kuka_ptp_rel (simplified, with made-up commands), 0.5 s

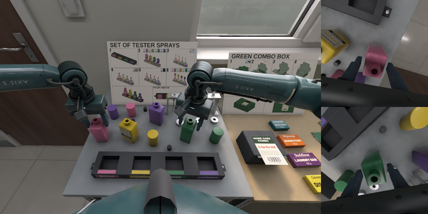R joints 82 33 -89 102 -97 88 -85, 443 -110 88, -1 0 -100, 45 89 -1, 58. L joints 103 51 -115 107 -86 73 -122, 443 237 91, 0 0 -100, -8 100 0, 59. Torso joints 372. Base. Head 0 45. Camera 111 0 503, 71 0 -70, 0 -100 0

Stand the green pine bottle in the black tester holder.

R: PTP_REL {A1 -0.73, A2 -0.11, A3 -0.49, A4 -0.30, A5 -0.76, A6 -0.73, A7 -0.09}
R: GRIP(38.5)
L: PTP_REL {A1 -0.96, A2 -0.23, A3 -0.32, A4 -0.41, A5 -0.74, A6 -0.89, A7 0.01}
